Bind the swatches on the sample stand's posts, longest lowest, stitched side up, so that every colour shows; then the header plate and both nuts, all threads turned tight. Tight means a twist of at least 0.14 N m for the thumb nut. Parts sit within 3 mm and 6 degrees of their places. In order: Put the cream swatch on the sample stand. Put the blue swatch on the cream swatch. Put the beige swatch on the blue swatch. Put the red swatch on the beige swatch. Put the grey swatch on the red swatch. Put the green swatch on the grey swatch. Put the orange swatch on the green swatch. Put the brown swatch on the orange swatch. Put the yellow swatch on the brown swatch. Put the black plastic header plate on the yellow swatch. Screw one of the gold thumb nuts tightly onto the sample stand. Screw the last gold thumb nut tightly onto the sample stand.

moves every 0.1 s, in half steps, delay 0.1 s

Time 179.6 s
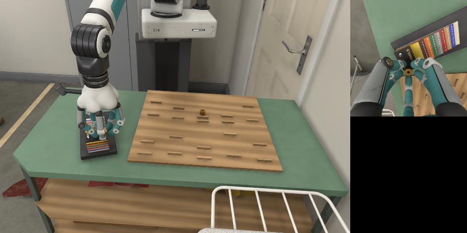C535 R453616397500600500585500553027t500478647i521493646m513518647r487518646l480493647e474513488

hold
R500498503500500500500
hold
R499498501t500501500i499500500m500499500l502500500
Rt500505500i496501500m497496500r502497500l505502500
R500498503499502499500l505502500
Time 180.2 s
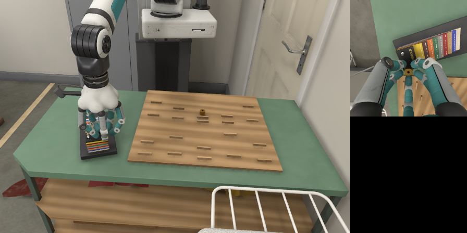C535 R453616396500600500582500558027t500478647i521493646m513517647r487518646l480493647e474513488

R500498503499504499500t500505500i495501500m497496500r502497500l506502499
R500498503500504500500t500505500i495502500m497496500r502496500l506502499
R500498503500508500500t500501500i495502500m497496500r502496500l501500499
R500498503500514500500i500500499m500500499r503496500
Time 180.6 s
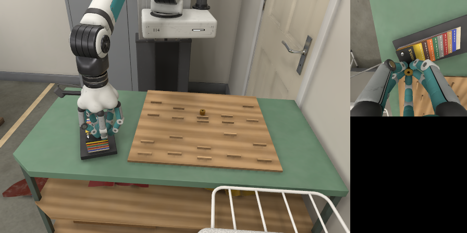C535 R453616396500600500583500556018t500484647i516495647m510514647r490514646l484495647e474513488

R500498503500530500500t500504498i496501498m497496498r501498499l505501498
R501500501500552500500t500510495i488504493m492490493r506492494l514504493
R500498503500574500500t500516491i480508488m487483488r511485488l522506487
R500498503500592500500t500518490i477509485m486480485r512482486l525507484
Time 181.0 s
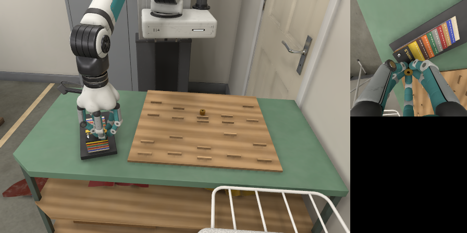C535 R453616396500600500594500534015t500484647i515494647m509512647r491513646l485496647e474513488

R500498503500600500500t500517490
R501496501500602500500i479509486l524505485
R501496501500604500500
R500498503500604500500l524504485
